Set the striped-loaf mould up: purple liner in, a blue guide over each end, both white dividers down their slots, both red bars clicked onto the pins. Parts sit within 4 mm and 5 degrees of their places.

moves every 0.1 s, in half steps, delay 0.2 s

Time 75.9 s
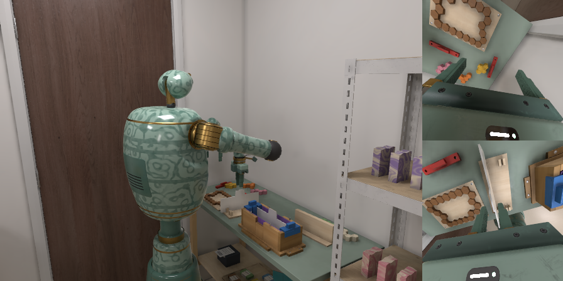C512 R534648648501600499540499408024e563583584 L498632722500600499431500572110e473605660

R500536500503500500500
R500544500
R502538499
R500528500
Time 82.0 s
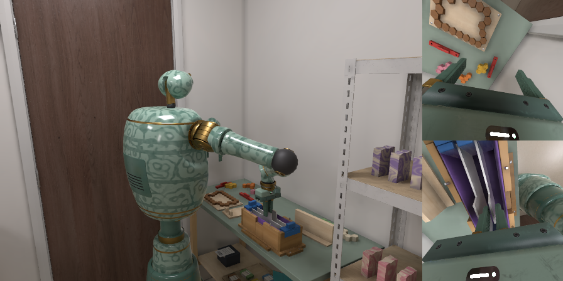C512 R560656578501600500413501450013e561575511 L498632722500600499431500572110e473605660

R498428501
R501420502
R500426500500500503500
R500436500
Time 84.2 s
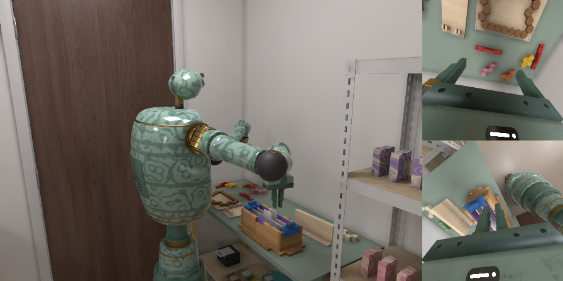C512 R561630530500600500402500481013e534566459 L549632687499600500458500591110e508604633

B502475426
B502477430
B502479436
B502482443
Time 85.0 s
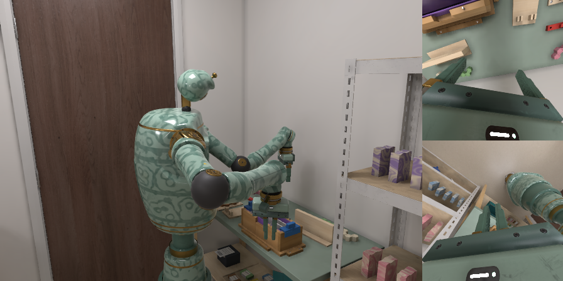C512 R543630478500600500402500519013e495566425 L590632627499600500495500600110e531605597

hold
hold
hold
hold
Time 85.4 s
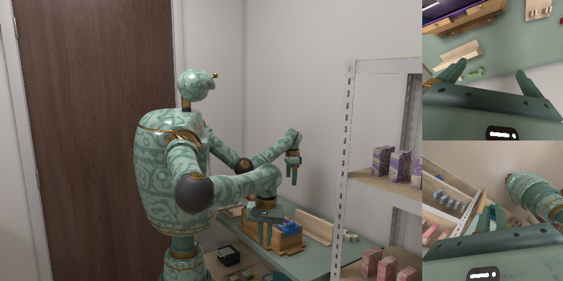C512 R538630471500600500403500525013e488566420 L594632617499600500501500600110e533605590

hold
hold
hold
hold
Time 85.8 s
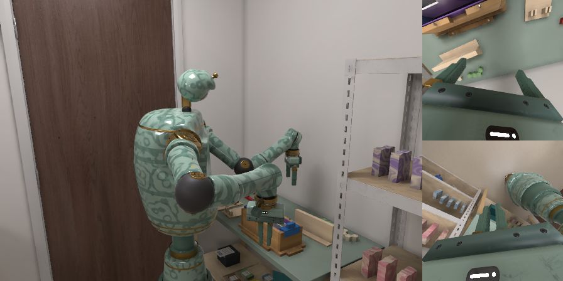C512 R538630471500600500403500525013e488566420 L594632618499600500501500600110e533605590

L499494511504496499500
L499476548515482496500
L492444606532460491500
L476404664549436487500
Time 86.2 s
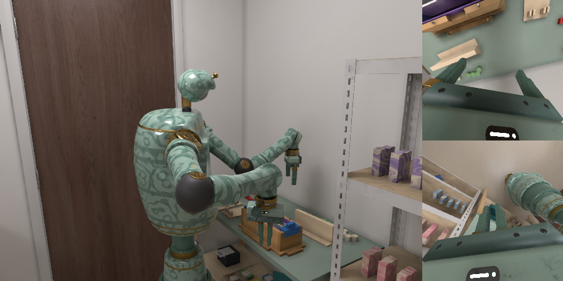C512 R538630471500600500403500525013e488566420 L594629622501600505495495600110e534605592

L443364707567422483500e530486561
L401332724583424490500e529488578
L361314705592446519500e520496598
L349316656586474559500e506508610
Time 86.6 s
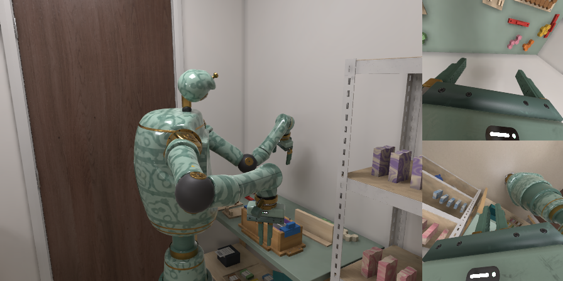C512 R539630471500600500403500525013e488566420 L582602664495586551446455571110e540602605

L364330599568488587500e493514607
L385348549548486598500e483514598
L404360513534478600500e478510592
L422376485525468592500e476508583
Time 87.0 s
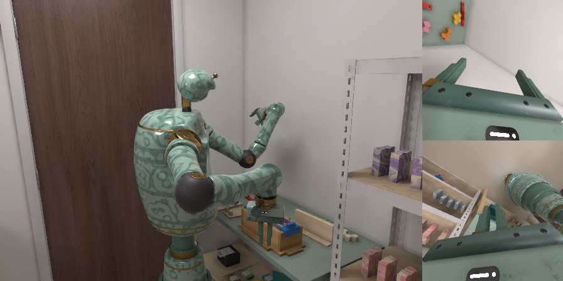C512 R538630471500600500403500525013e488566420 L553565688452535581480406529110e539604627

L440398469517464577500e477504572
L458418462512464561500e478500560
L472442463508470543500e482498544
L484466474503480526500e489500527
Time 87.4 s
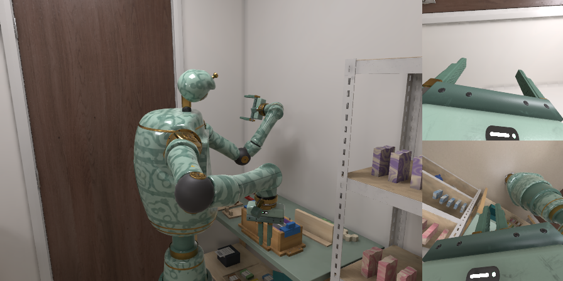C512 R538630471500600500403500525013e488566420 L540543684428493569527405517110e535605640

L493486488502490512500
L497496497501496504500
hold
hold
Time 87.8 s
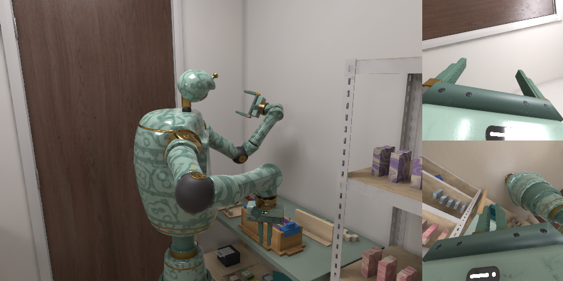C512 R538630471500600500403500525013e488566420 L537537679423478560540411519110e533605646

hold
L496494495501498502500
L485478482508488506500e494494515
L467456457517474511500e488488536
L453438425525456518500e481482555
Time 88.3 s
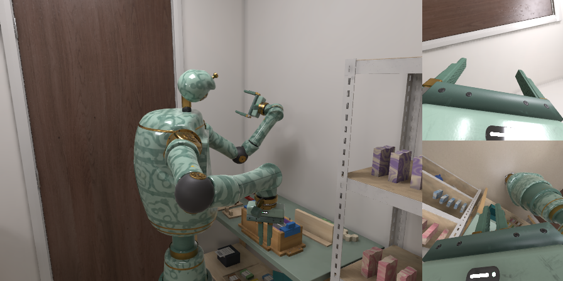C512 R538630471500600500403500525013e488566420 L536536678422476558541411519110e532604648

L445434387531438518500e474476572
L449448352537424513500e464466582
L464480329541412505500e454458588
L481522325542406494500e444452589
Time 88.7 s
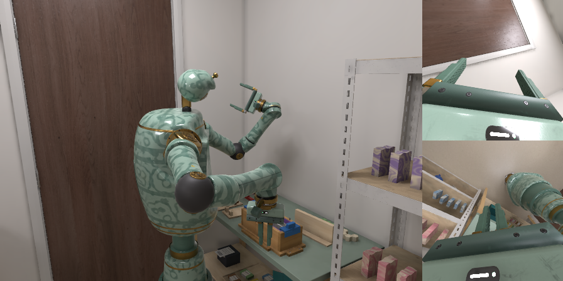C512 R538630471500600500403500525013e488566420 L526523658411458519545412518110e527599662

L503564338541408481500e437446587
L519598367541416468500e435442578
L528616403542430463500e436442567
L531614440539446462500e443446553
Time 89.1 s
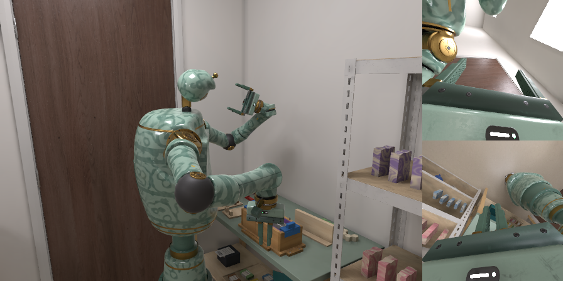C512 R538630471500600500403500525013e488566420 L524531622420470449526405515110e515588679

L526598468531460466500e454454539
L520570486522474474500e467468525
L510538497513488487500
L503512500506496495500
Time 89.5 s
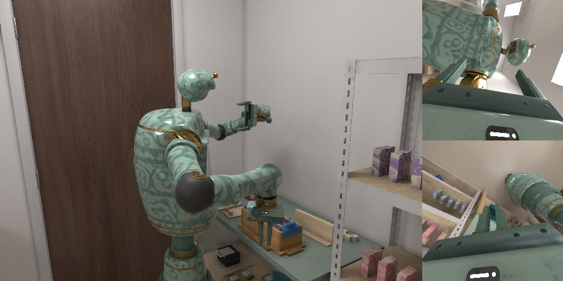C512 R538630471500600500403500525013e488566420 L530553611441505420499400495110e505579688

hold
hold
hold
hold
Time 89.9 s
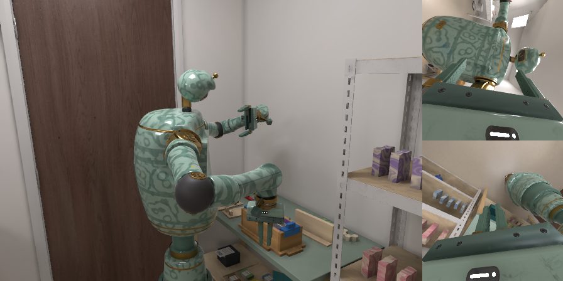C512 R538630471500600500403500525013e488566420 L531556611444511418495401490110e504578689

L500500500
L502508499502498499500
L507530499508492491500
L515562503519484479500e470474517
L521596516531478466500e457454523
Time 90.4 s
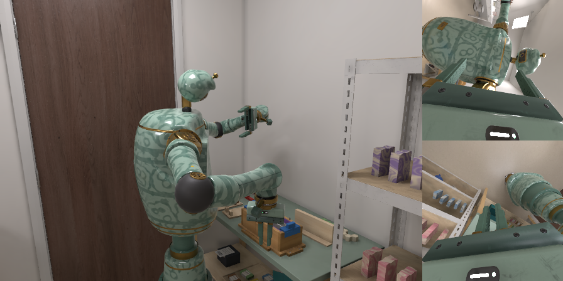C512 R538630471500600500403500525013e488566420 L532559611447515417492401488110e503578689

L526626541545478454500e441446526
L526646572556484445500e430438525
L519650607566494442500
L505640640572504442500
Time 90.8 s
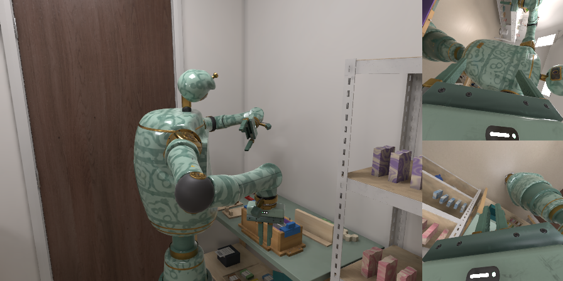C512 R538630471500600500403500525013e488566420 L538586620470555422466417455110e490566695

L491614661574516448500e414416504
L477584665573526460500e427422494
L469554656567530470500e434432487
L466530633557530481500e447444484
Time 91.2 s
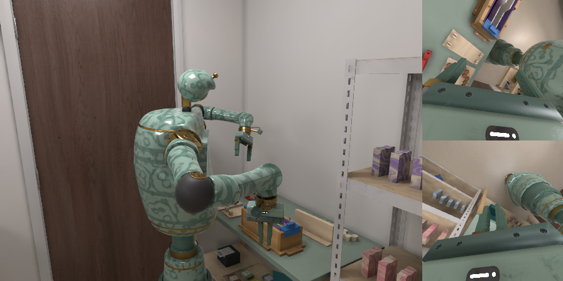C512 R538630471500600500403500525013e488566420 L537610649492591459440463429110e476553696

L470512601544526490500e460458487
L480502561527516495500
L492500525512506498500
L498500504
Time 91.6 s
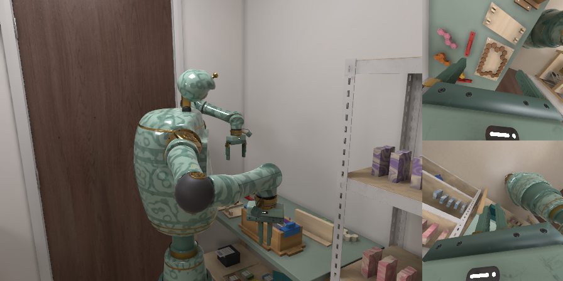C512 R538630471500600500403500525013e488566420 L530616675500600497423498437110e464540693

hold
hold
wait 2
L497494513
L495488528500500500493
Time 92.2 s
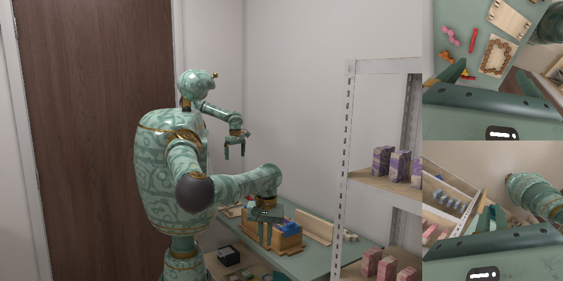C512 R538630471500600500403500525013e488566420 L529616677500600500422500437110e463538693

L488488552
L484492574500500500486
L479496593
L478498605501500502479e485494494
